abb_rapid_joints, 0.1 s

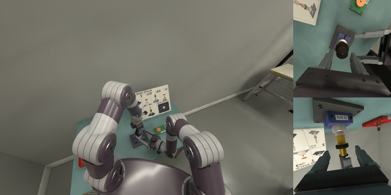R joints -25 46 60 90 -39 -89 -11, 343 98 136, 40 88 -25, -91 41 0, 80. L joints -7 16 39 108 0 18 144, 367 151 176, 0 0 -100, -68 -73 0, 52. Torso joints 787. Base. Camera 23 16 886, 70 13 -70, 19 -98 0
T_ROB_R: MoveAbsJ [-24.8,46.4,60.1,90.4,-39.3,-88.5,-11.1], vmax, fine, tool0;
T_ROB_R: g_MoveTo 79.8;
T_ROB_L: MoveAbsJ [-7.0,15.9,38.7,107.6,0.3,18.0,143.6], vmax, fine, tool0;
T_ROB_L: g_MoveTo 52.4;
Set_torso [786.9];
Set_base [0.0,0.0,0.0];

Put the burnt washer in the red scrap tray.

T_ROB_R: MoveAbsJ [-24.9,46.4,60.1,90.4,-39.3,-88.6,-11.1], vmax, fine, tool0;
T_ROB_L: MoveAbsJ [-7.0,16.8,39.3,107.1,0.2,16.7,143.6], vmax, fine, tool0;
Set_base [0.1,0.2,0.0];
